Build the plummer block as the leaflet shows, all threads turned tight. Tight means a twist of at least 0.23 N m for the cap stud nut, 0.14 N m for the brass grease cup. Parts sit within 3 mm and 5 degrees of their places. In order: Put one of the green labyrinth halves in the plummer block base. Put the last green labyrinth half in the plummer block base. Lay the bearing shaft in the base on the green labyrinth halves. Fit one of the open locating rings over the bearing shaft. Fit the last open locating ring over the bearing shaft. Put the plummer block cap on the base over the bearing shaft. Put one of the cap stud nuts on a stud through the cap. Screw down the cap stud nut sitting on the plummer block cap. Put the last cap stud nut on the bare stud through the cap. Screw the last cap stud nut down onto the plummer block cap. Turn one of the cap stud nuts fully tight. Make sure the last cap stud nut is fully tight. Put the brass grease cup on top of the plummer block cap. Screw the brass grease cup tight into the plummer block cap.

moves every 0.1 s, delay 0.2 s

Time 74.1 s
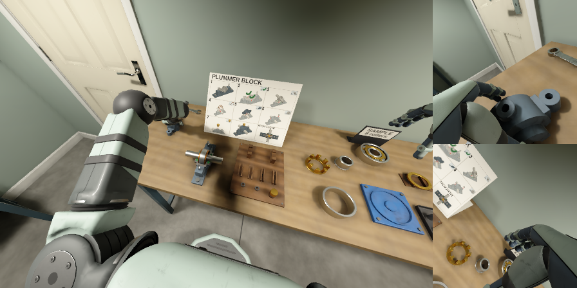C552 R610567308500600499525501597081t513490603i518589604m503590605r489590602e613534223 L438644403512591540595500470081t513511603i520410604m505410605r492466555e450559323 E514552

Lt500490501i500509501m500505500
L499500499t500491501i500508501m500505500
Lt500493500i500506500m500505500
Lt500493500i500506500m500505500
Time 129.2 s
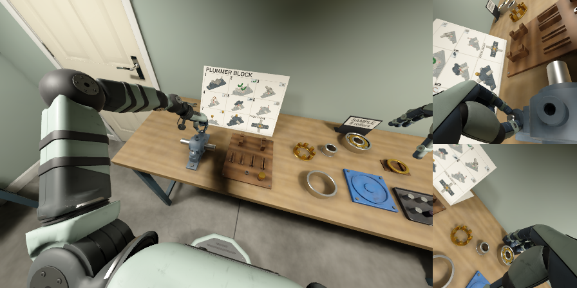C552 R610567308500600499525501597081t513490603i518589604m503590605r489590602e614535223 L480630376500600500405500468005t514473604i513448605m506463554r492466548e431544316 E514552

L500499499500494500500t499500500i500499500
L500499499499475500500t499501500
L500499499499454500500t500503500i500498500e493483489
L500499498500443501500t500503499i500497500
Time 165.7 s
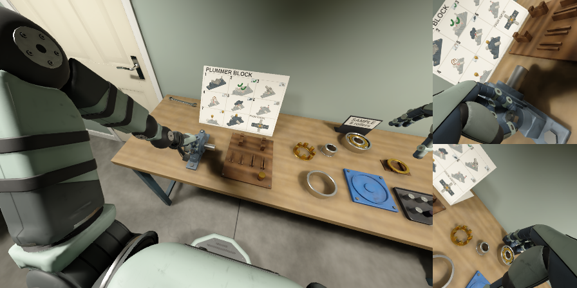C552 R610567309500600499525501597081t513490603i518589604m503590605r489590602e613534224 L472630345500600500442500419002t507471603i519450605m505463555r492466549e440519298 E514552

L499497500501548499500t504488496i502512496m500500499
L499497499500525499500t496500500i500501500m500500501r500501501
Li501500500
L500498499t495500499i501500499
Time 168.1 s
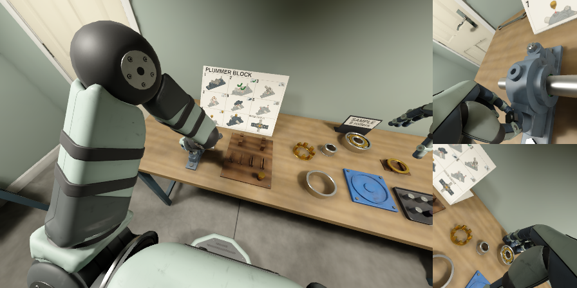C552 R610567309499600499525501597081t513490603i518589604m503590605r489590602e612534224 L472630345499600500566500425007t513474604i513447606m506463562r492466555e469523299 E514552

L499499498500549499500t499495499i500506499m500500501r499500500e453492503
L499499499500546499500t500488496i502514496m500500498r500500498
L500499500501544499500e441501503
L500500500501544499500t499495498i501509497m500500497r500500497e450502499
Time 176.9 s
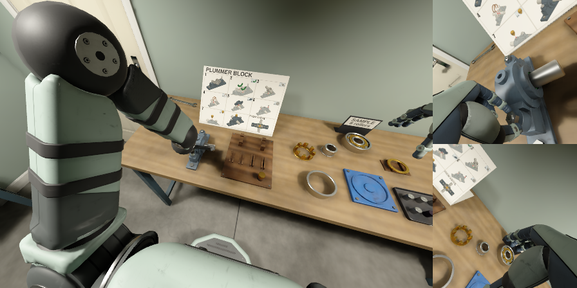C552 R610567309500600499525501597081t513490603i518589604m503590605r489590602e613534224 L472630345500600500531500405009t512476604i513445605m506463558r492466552e460520298 E514552

L498501499500473500500t503472487i505527487m500500498r500500498
L498501499500503500500t504469484i506530484
L498501499499534499500t505469484i506529485m500500497r500500498
L498500499500550499500m500500497r500500498
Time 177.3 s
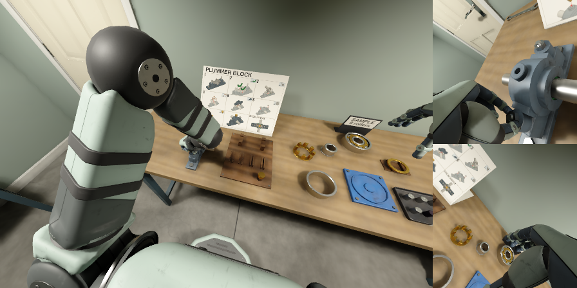C552 R610567309500600499525501597081t513490603i518589604m503590605r489590602e613534224 L472630345500600500574500433004t512472603i513448604m505464560r492466553e473524298 E514552

L498500499500552499500r500500498
L499500500500549499500t503473487i505526487m500500497r500500498
L500500500500546499500t503475489i505524489r500500498
L500500499500544499500t502478491i504521491m500500498r500500498e442503503
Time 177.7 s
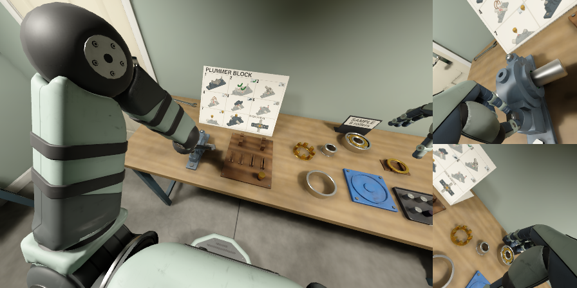C552 R610567309500600499524501597081t513490603i518589604m503590605r489590602e613534224 L472630345499600500517500402003t513471603i513448604m505464557r492466551e462520298 E514552

L500500499500543498500t502480492i504519492m500500498r500499498e460504500
L500499499500545498500t501482493i503517493m500499498r500499498e465508502
L501499499500549499500t501483493i501516493
L501499499501553499500t507479491i497521490r500499499
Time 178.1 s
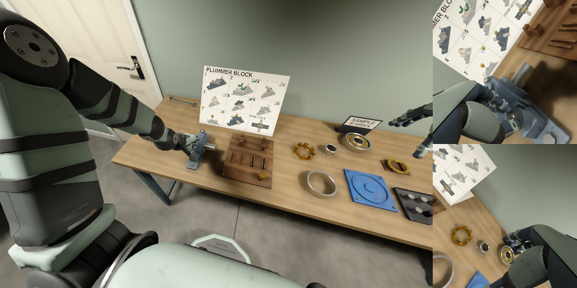C552 R610567309500600499524501597081t513490603i518589604m503590605r489590602e614534224 L472630345500600500456500410003t512471603i519449605m506463554r492466549e440520299 E514552

L499498500501558499500t509475488i501523489r500499499
L499498500501549499500t504485495i502513495
L499498499501526500500t497498499i501501499r500501500
Lt495500500i501500500r500501501
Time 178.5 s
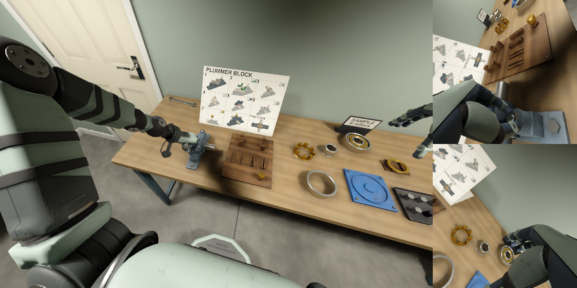C552 R610567309500600499525501597081t513490603i518589604m503590605r489590602e614535224 L472630345500600500406500467004t513472604i514449604m506463553r492464547e428526302 E514552

Lt496501500i501500500
Li501500500
Lt499500500
Lt499501499i500499499
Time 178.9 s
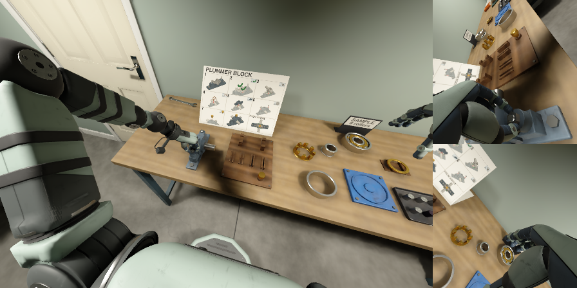C552 R610567308500600499525501597081t513490603i518589604m503590605r489590602e613535224 L472630345500600500402500479007t509474604i515447605m506463553r492465548e428528304 E514552

hold
L499500499500498500500i501499500
L500500499500480500500
L500500499499458500500t501503501i499499501m500501503r500501502
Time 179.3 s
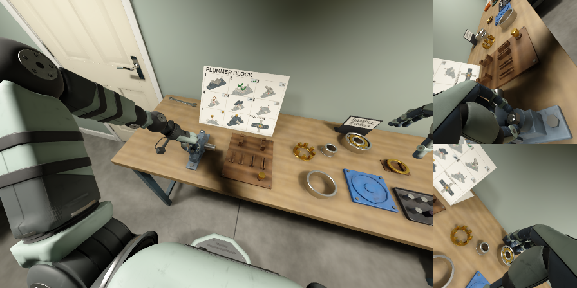C552 R610567309500600499525501597081t513490603i518589604m503590605r489590602e613535224 L472630345500600500402500479009t508475603i515446604m506463553r492465548e428528303 E514552

L500500498499447500500t503503501i498499501m500500505r500501505
L499500498500445501500t504503501m500500506
L500500499500449501500m500500505r500500505e531488496
L499501500500454501500i499499500m500500504e527495501
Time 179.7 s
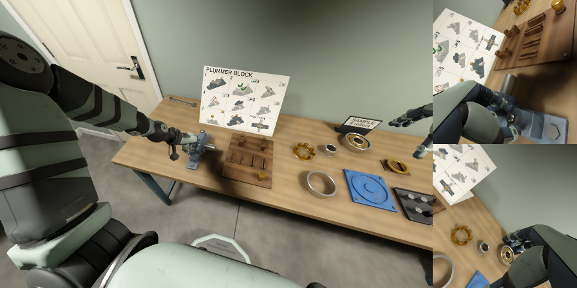C552 R610567308500600499525501597081t513490603i518589604m503590605r489590602e614535224 L472630345500600499430500428011t510477604i514445605m506463556r492466551e430524300 E514552

L498501500500457500500i498499500e536498503
L497501500500457500500i498498500m500500501
L498501499500456501500
L499501499500452501500t501497500i500501500m500500501r500500501
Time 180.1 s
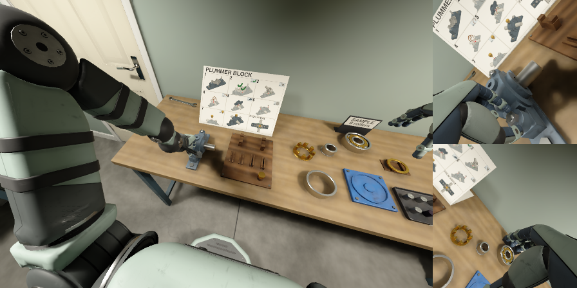C552 R610567309500600499524501597081t513490603i518589604m503590605r489590602e613534224 L472630345501600500489500401012t512478604i513445605m506463561r492466555e443520299 E514552

L499501499500447501500t500496500i500503500
L499501499500456501500
L498501499500478500500t500498500i500501500
L498501499499506499500t501495499i501506499r500500499e493500503
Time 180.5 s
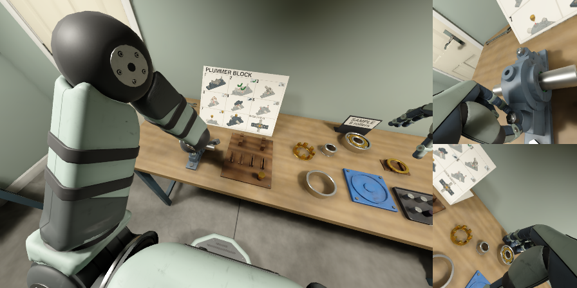C552 R610567309500600499525501597081t513490603i518589604m503590605r489590602e613534224 L472630345500600501555501417009t512476604i513445605m506463562r492466556e467521297 E514552

L498500499499533499500m500500499r500500498
L499500499500548499500m500500498
L499500499501550499500t499493498i501507498r500500498e462491500
L501500500500547499500t498492498i501508498m500500498e466493498
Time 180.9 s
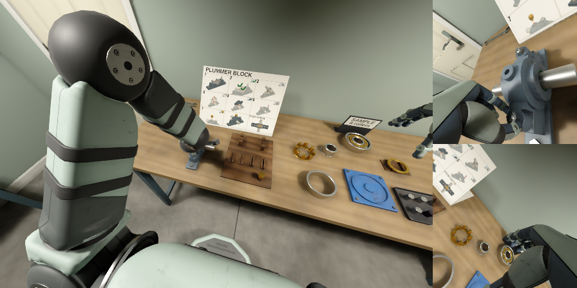C552 R610567309500600499524501597081t513490603i518589604m503590605r489590602e613534224 L472630345500600500538500408007t514474604i513447605m506463561r492466554e467521298 E514552

L502500500500545499500t499494498i501506498e456499502
L501500499500544499500t500494498i501507498r500500499
L500500499500546498500t501492498i501508498m500500499
L499499499500550499500t502490497i502509497
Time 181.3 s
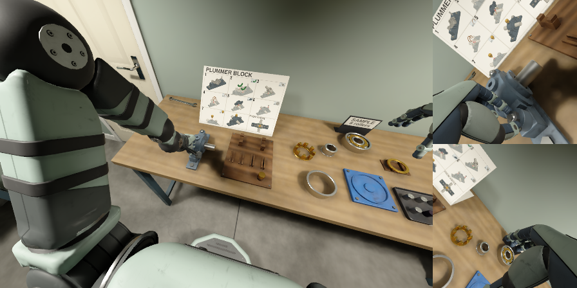C552 R610567309499600499524501597081t513490603i518589604m503590605r489590602e613534224 L472630345499600500473500404006t513474604i513447605m506463559r492466553e450518297 E514552

L499499499501554499500t502489497i502510497m500500499r500499499
L500499499501556499500t502488496i502512496m500500499
L500499499501551500500t501492498i501508498r500500499
L500499499500530500500t500498500i500502500r500501500
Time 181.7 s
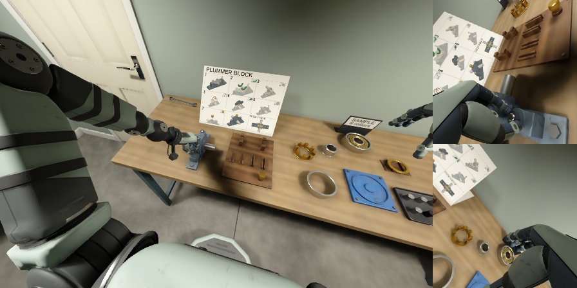C552 R610567309500600499524501597081t513490603i518589604m503590605r489590602e614534224 L472630345500600500416500446005t513473604i513448605m506463558r492466552e430524300 E514552

L500499498t499500500i500499500m500500501r500501501
L500499498500500500500t499500500i500499500
L499499498500491500500t499500500i500498500
L500500499500470500500t500501500
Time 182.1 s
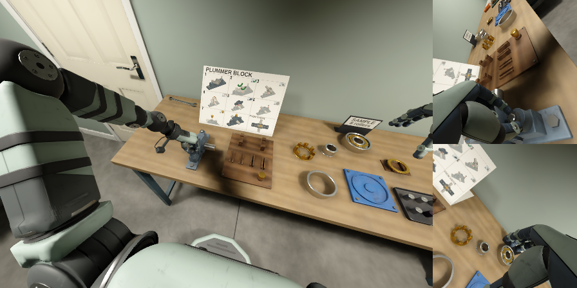C552 R610567308500600499525501597081t513490603i518589604m503590605r489590602e613534223 L472630345500600500402500480007t514475604i513447605m506463558r492466552e427528303 E514552

L500500499500451501500i500498500
L500500498500443501500i500499500
L499500498500444501500e525487495
L499500499500449500500e523494500
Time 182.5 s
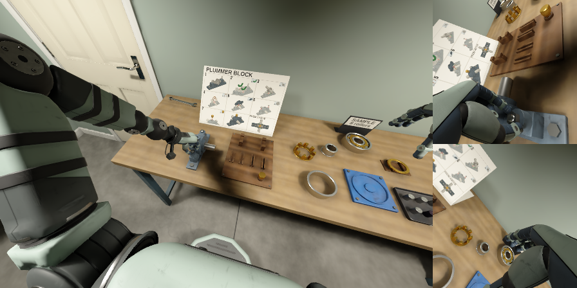C552 R610567308500600499525501597081t513490603i518589604m503590605r489590602e614534223 L472630345500600500417500444009t513476604i513445605m506463559r492466552e429525300 E514552

L498500501500454500500e537495502
L497501501500456501500
L498501500500455501500
L499501499500455501500t499500500i499498500m500500502r500500502
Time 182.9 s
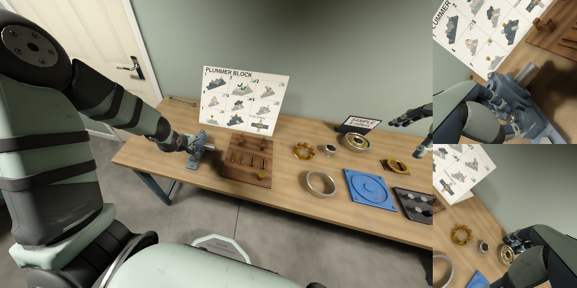C552 R610567309500600499525501597081t513490603i518589604m503590605r489590602e613534224 L472630345500600500484500401009t513476604i513445605m506463559r492466552e440520299 E514552

L499501499499450501500t499497500i499502500m499500503r500500503
L497501499499444501500t500496499i500503499
L497501499500455500500t502482494i503516495m499500500r500500499
L498501499501479500500t504471487i505527487m500500497
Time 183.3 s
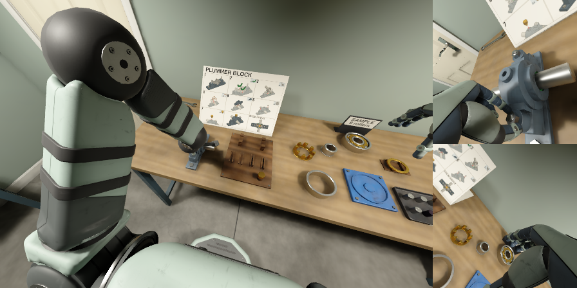C552 R610567309500600499525501597081t513490603i518589604m503590605r489590602e613534224 L472630346500600500550500413009t512475605i513445605m505463561r492466555e465521298 E514552

L498501499500510500500t505468483i506531483e494499502
L498501499499538499500t505468483r500500498
L498501500499551499500i505529484m500500497r500500498
L499500500500551499500t503470484i506529485r500500498e457490502
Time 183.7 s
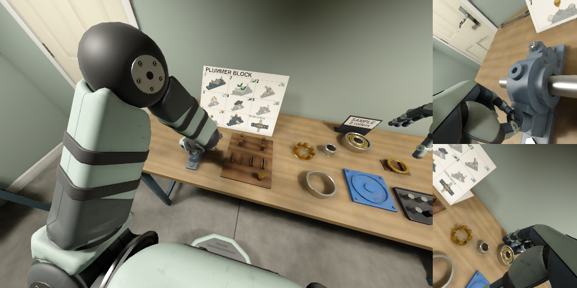C552 R609567309500600499525501597081t513490603i518589604m503590605r489590602e613534224 L472630345499600500562500422004t514472603i513448604m505463559r492466553e472523298 E514552

L500500499501547499500t502472486i505526487r500500498
L500500499501545499500t501475488i504524489m500500498r500500498e439500505
L500500499500544498500t501477490i504521490m500500498r500500498e448503502
L500499499500545499500t501480492i503520492m500500498r500499498e459506501
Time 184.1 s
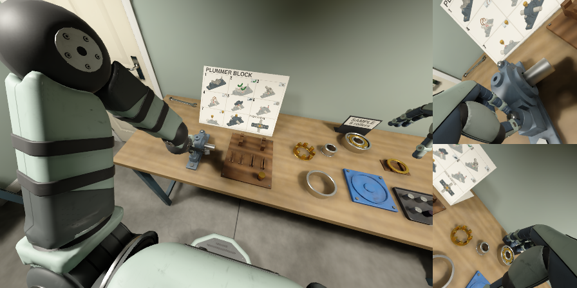C552 R610567309500600499524501597081t513490603i518589604m503590605r489590602e613534224 L472630345499600500496500400004t514472604i513448604m505463556r492466551e455519298 E514552

L500499499500548499500t501481493i503518493m500500498r500499498
L501499499500552499500t502482493
L500499499500556499500t506479491i498519491m500499498r500499499
L500498499501557499500t507481493m500499499r500499499
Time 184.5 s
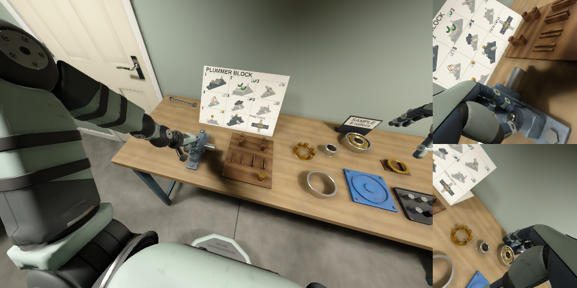C552 R610567309500600499524501597081t513490603i518589604m503590605r489590602e613534224 L472630345500600500436500424003t509471603i518449604m505463554r492465548e434521299 E514552

L500498499501541499500t503492498i498508497
Lt501501500i498499500m500501501r500501501
Lt501502500i498498500r500501501
Lt501501500i499498500
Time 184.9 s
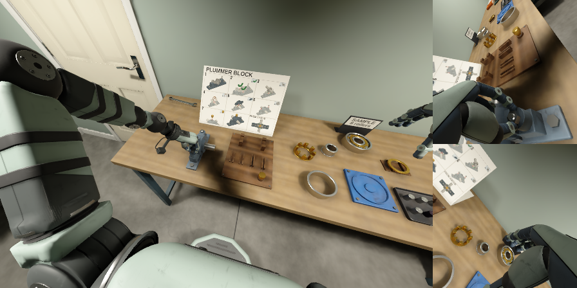C552 R610567308500600499525501597081t513490603i518589604m503590605r489590602e613534223 L472630345501600500402501479002t507471603i521450604m505462553r492464547e427528303 E514552

Lt501501500
Lt501501500i499498500
Lt501501500
Lt501501500
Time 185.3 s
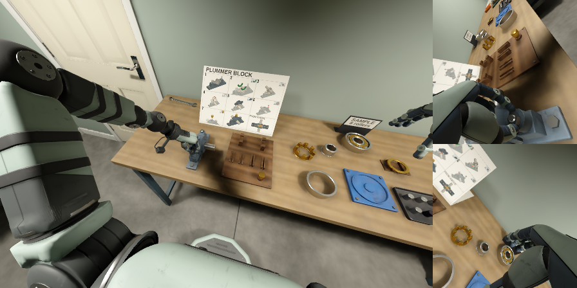C552 R610567309500600499525501597081t513490603i518589604m503590605r489590602e613534224 L472630345501600500402501480006t508474603i519448604m505463554r492465548e427528304 E514552

L499500498500492501500
L499500498500471501500i500501500
L500499499500453500500i499502500
L500499499500446500500t501501500i498501500m500500502r500500501
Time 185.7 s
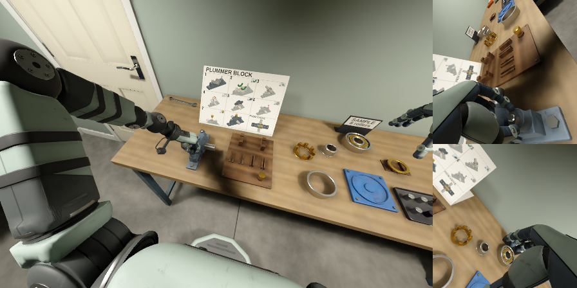C552 R610567308500600499525501597081t513490603i518589604m503590605r489590602e613534224 L472630345500600500404500471008t508475603i519447604m505463554r492465548e427528303 E514552

L500500499500447501500t501501500
L499501499500450501500e537488498
L499501499500452500500t504500501i497497501m500500508r500501507e531496503
L498500500500453500500t503499501i495495501m500500507e531503508
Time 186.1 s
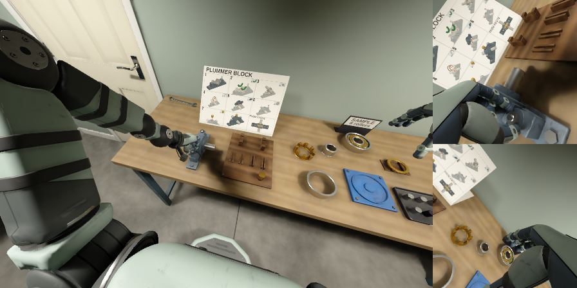C552 R610567309500600499524501597081t513490603i518589604m503590605r489590602e613534224 L472630345500600500450500413008t509476603i517447605m505463555r492465549e435521299 E514552

L497500500500454501500t503493499i497502499m500500505r500500505e544504507
L497501500500464501500t503481494i500516494m500500499r500499499
L498501500500482500500t504470486i504529486m500500497r500500497
L498500499500504500500t505468484i505529485
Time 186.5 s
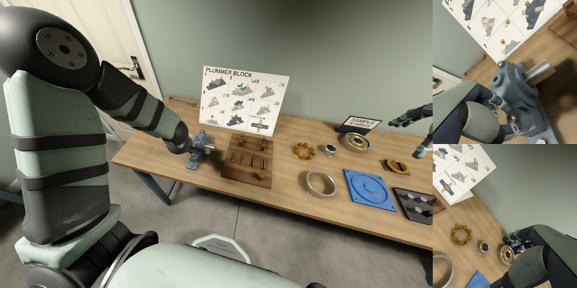C552 R610567309500600499525501597081t513490603i518589604m503590605r489590602e613534224 L472630345500600500513500401006t512473604i514446605m505463562r492466555e449521301 E514552

L498500499500526500500m500500497r500500498e480496496
L498500499500540499500i505528485r500500498e473493492
L499500499500546499500m500500497r500500498e470497495
L500499500500547499500t504472486i504527487r500500498e460505501
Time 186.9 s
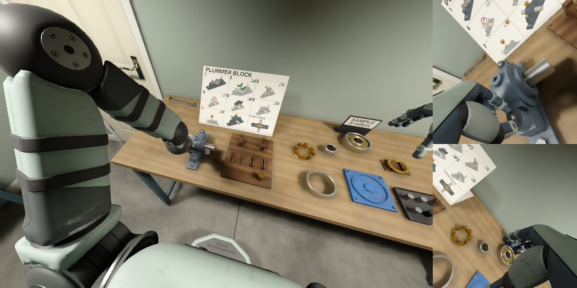C552 R610567309500600499524501597081t513490603i518589604m503590605r489590602e613534224 L472630345500600500498500400003t512471603i514448604m505463558r492466552e450520300 E514552

L500499500500550499500t504474487i505525488m500500497r500500498
L499499500501553499500t504475489i504523490r500500498
L499499500501555499500t504478490i503520491m500500498r500499498
L500499500501555499500t503481492i503517493
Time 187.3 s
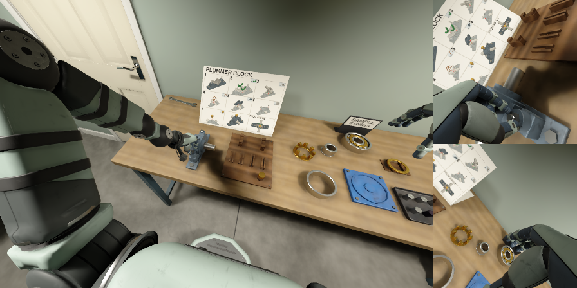C552 R610567309500600499525501597081t513490603i518589604m503590605r489590602e613535224 L472630345500600499442499419003t511472604i514448604m505463556r492466550e435521299 E514552

L500499499501540499500t501491497i501508497
Lt499500500i499500500m500500501r500501501
Lt499500500i499500500
L500498499500498500500t499500500i499500500
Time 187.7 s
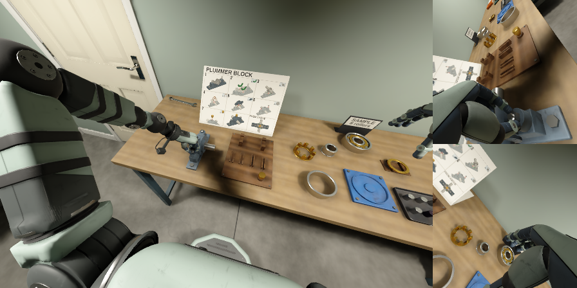C552 R610567309500600499525501597081t513490603i518589604m503590605r489590602e613534223 L472630345501600500402501479004t512472604i514448604m505463554r492465548e427528303 E514552

L500499499499482501500t500500499i500499500
L500500499499459501500t500501499i500498499
L500500499500446501500t500501499
L499500498500442501500i500498500e523484491
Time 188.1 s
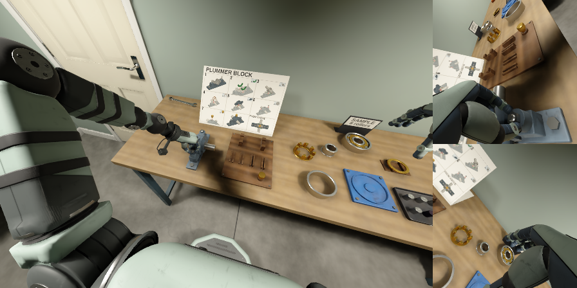C552 R610567308500600499525501597081t513490603i518589604m503590605r489590602e613534223 L472630345500600499407500463007t512475604i513446605m505463555r492466549e427527303 E514552

L500500498500446500500t501501500e523491497
L500500499501452500500t501501501i499497501m500500508r500500506e529495502
L499500500500455501500t502495500i500503500m500500506r500500505
L498500500500456501500t502489498i501509498m500500503r500499502
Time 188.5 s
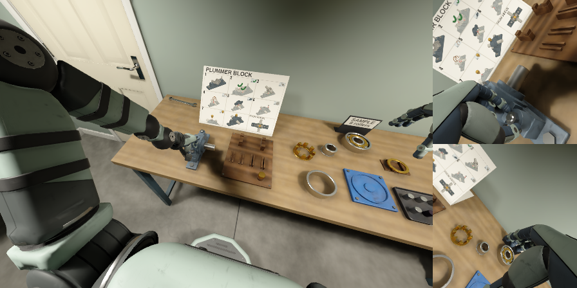C552 R610567309500600499525501597081t513490603i518589604m503590605r489590602e613534224 L472630345500600500461500408009t512476603i513444604m505463555r492466549e434521299 E514552

L498501500500455501500t500503501i499499501m500500502r500500502
L499501500500453500500t500502501m500500502r500500502
L498501500500447500500t502488496i501509497m500500501r500500501
L497501499500448501500t504474489i504523490m500500498r500500498
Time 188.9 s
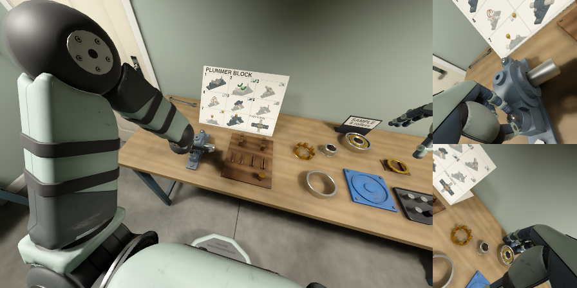C552 R610567309500600499525501597081t513490603i518589604m503590605r489590602e613534224 L472630345500600500524500403007t512475604i513446605m505464561r492466554e458519298 E514552

L497501499500466501500t504467483i505530484
L498501499500493500500t503473487i505525488m500500497
L497500499499525499500t504472487i505526488m500500497r500500498e483494501
L497500499499547499500t505469484i505528485r500500498
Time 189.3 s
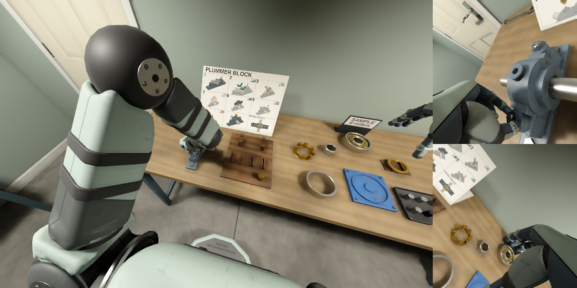C552 R610567309500600499525501597081t513490603i518589604m503590605r489590602e612534224 L472630345499600501572501431003t512472603i513448604m506464560r492466553e473524297 E514552

L498500499500551499500m500500497r500500498
L498500499500548498500t504471485i505526487r500500498e451492504
L499500499500546498500t504473487i504523489m500500497r500500498
L499500499501545499500t503475489i504522490r500500498e442502504
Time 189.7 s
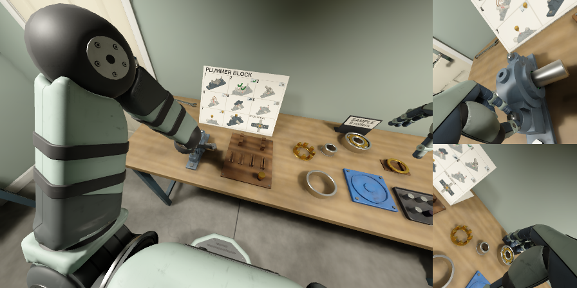C552 R609567309500600499524501597081t513490603i518589604m503590605r489590602e613534224 L472630345499600500529500404003t513472604i514448604m506464557r492466551e462520298 E514552

L499500499501545499500t503476489i504521490m500499498r500499498e455504501
L500499499500547499500t502477490i504520491
L500499500500551499500t502478491i504519492m500499499e457514506
L499499500501554498500t502479491m500499499r500499499
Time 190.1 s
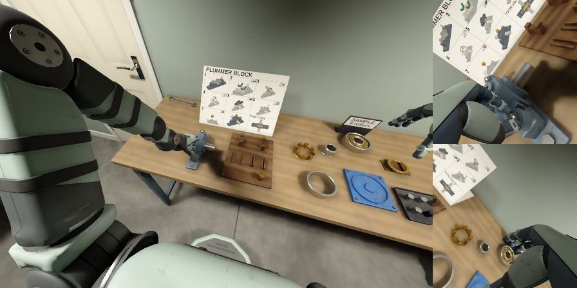C552 R610567309500600499524501597081t513490603i518589604m503590605r489590602e613534224 L472630345499600500458499409004t513472604i513448604m506463554r492466548e442519299 E514552

L499499500501557498500t502478491
L500498500501551499500t502487495i495512495
L500498502501529499500t501500500i494498500m500501500
Lt500505501i497488504m500501501r500501501
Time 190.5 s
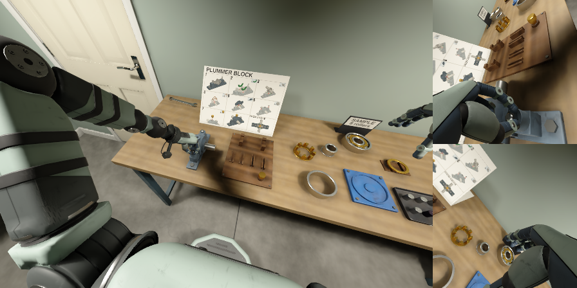C552 R610567309500600499524501597081t513490603i518589604m503590605r489590602e614535224 L472631345500600499406499465000t513469603i522458601m506462553r492465547e428526302 E514552

Li499488504
Lt500505501i499488504
Li500489503
L499501503t499502500i499493501
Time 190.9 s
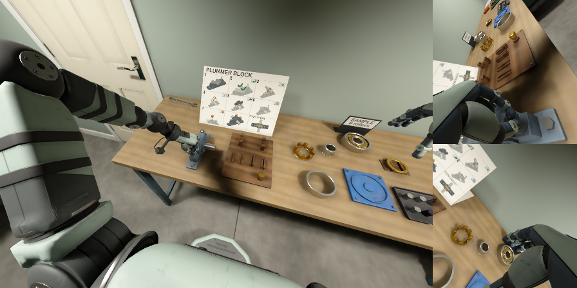C552 R610567309500600499524501597081t513490603i518589604m503590605r489590602e613535225 L472630345501600499402501481001t513472603i517454602m506463553r492465548e427528305 E514552

hold
L500498498500485501500i499500500
L500498498500463501500i500502500
L500499498500448501500i500503500
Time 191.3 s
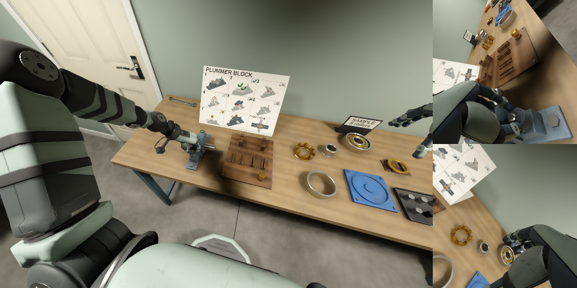C552 R610567308500600499525501597081t513490603i518589604m503590605r489590602e613534223 L472631345500600499402500478009t513475604i516444604m506463553r492465548e428528303 E514552

L500500498500445500500i500503500
L500500499500448500500t501499500e531487495
L499501500500453501500i500503500e529493499
L498500500500456501500e533497502
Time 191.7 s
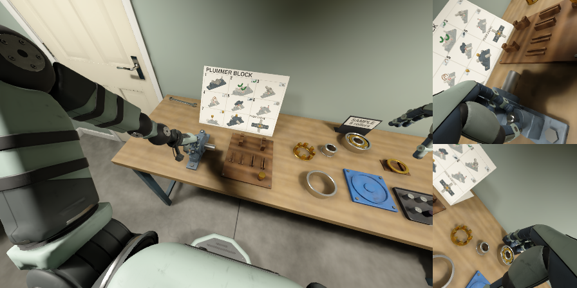C552 R610567309500600499525501597081t513490603i518589604m503590605r489590602e614535224 L472630345500600499434500425008t512475604i516446605m506463553r492465548e432522300 E514552

L497500499500457501500i500503499
L497501499500456501500
L498501499500454501500t500501500i496498500m500500509r500501508
L498501499500449501500t501486496i498510497m500500507r500501506
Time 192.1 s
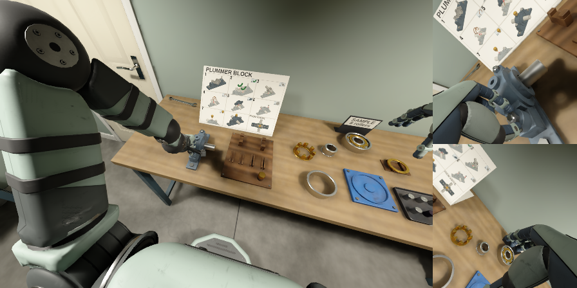C552 R610567309500600499525501597081t513490603i518589604m503590605r489590602e613534224 L472630345500600500500500400007t513475604i517448605m506463553r492465548e447519299 E514552

L497501499500451501500t503474489i501522490m500500504r500500503
L496501498500470500500t504468484i505530484m500500497r500500498
L495501498500496500500t503472485i505529484m500500497
L495501497499528500500t502473486i506529484m500500497r500500498
